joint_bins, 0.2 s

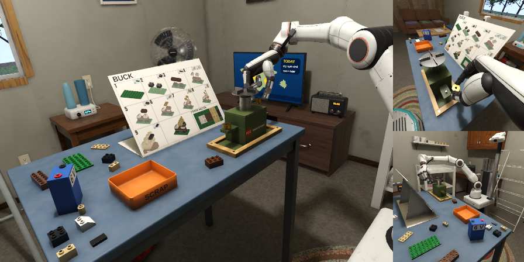R joints 30 37 54 2 123 -100, 634 -132 124, -32 37 -87, 76 65 -1, 9, tips 23 45 177, 22 86 178, 10 64 89, -15 61 80, -31 59 72. Torso joints 251. Base. Camera 57 679 398, 71 -60 -37, -67 -74 -9

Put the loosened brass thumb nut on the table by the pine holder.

133 130 136 156 82 167 0 128 128 128 128 128 128 128 128 128 128 128 128 128 128 128 128 128 128 128
